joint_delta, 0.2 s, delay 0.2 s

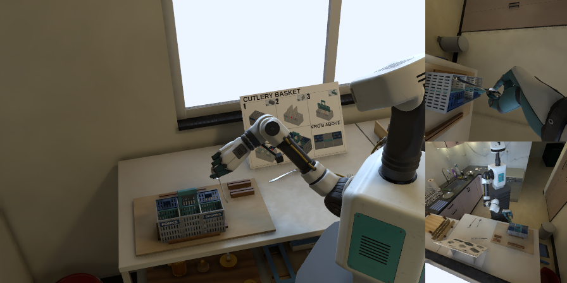R joints 24 17 110 63 -85 -90, 553 -165 246, 72 18 -68, -16 98 9, 14, tips 15 26 124, 16 64 125, 6 45 62, -10 43 56, -22 42 51. Torso joints 458. Base. Camera -132 721 1129, 51 -65 -56, -82 -57 -7

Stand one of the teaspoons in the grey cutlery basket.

R527420440465557301486t500508498i501492498m500500500r500500500l500500499 B500500500
